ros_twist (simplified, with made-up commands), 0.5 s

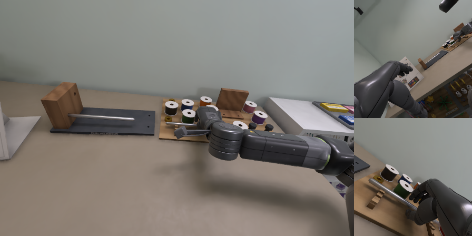R 594 -324 833, 49 -21 -85, 79 -31 53, 24, tips 14 27 124, 21 66 125, 5 67 125, -13 67 122, -27 69 109. L 200 330 1066, 45 -21 -87, -79 37 -50, 96, tips 15 12 123, 21 -106 124, 4 -106 125, -13 -107 122, -28 -104 102. Base. Head -24 20. Camera 238 -38 1173, 71 -39 -59, -39 -91 13

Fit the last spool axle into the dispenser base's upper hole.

right_twist: {linear: {x: -0.001, y: 0.000, z: -0.004}, angular: {x: 0.00, y: 0.01, z: 0.00}}
right_gripper: {position: 0.015}
right_thumb: {thumb_x: 0.001, thumb_y: 0.009, thumb_z: 0.000}
right_index: {index_x: 0.000, index_y: -0.009, index_z: 0.000}
right_middle: {middle_x: -0.001, middle_y: -0.011, middle_z: 0.000}
right_ring: {ring_x: 0.000, ring_y: -0.012, ring_z: 0.000}
right_little: {little_x: 0.000, little_y: -0.011, little_z: 0.000}
left_twist: {linear: {x: 0.000, y: 0.000, z: 0.000}, angular: {x: 0.00, y: 0.00, z: 0.00}}
left_gripper: {position: 0.096}
left_thumb: {thumb_x: 0.000, thumb_y: 0.000, thumb_z: 0.000}
left_index: {index_x: 0.000, index_y: 0.000, index_z: 0.000}
left_middle: {middle_x: 0.000, middle_y: 0.000, middle_z: 0.000}
left_ring: {ring_x: 0.000, ring_y: 0.000, ring_z: 0.000}
left_little: {little_x: 0.000, little_y: 0.000, little_z: 0.000}
cmd_vel: {linear: {x: 0.000, y: 0.000}, angular: {z: 0.000}}
head: {pan: 0.00, tilt: 0.00}
